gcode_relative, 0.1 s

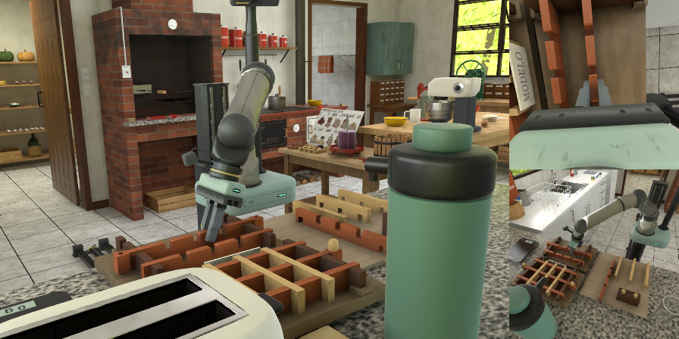R 582 -447 55, 0 -35 -94, -100 0 0, 13. Base. Camera 1372 -896 395, -79 57 -22, 59 81 -3

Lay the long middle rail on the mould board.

G91 G1 X0.1 Y0.0 Z-2.6 A0.0 B0.0 C0.0 S0.4
